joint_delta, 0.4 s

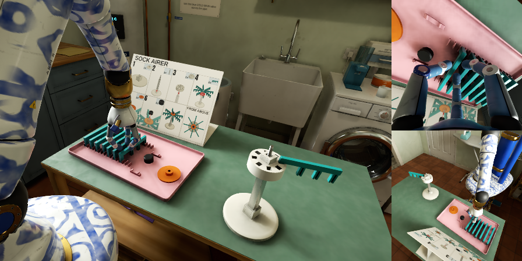R joints -26 30 17 111 -13 41 -60, 395 270 60, 0 0 -100, -34 94 0, 24, tips 0 -20 147, 17 10 146, -17 10 147. Torso joints 520. Camera 128 -316 514, 61 60 -53, 73 -68 8

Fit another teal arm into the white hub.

R489519488504498474500489t500506500i496498500m505497500
